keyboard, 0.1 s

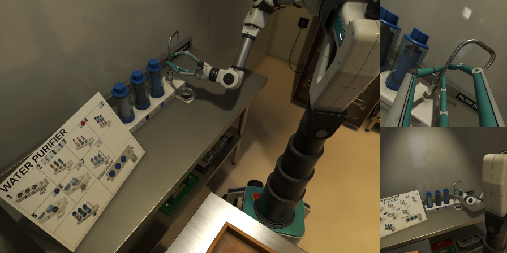R -90 725 1048, -90 0 44, 44 -2 90, 17, tips 0 -8 200, 15 10 200, -16 10 201. Base. Camera 884, 0 74 67, 100 0 0

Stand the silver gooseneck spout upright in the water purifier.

> a1 f4 x15
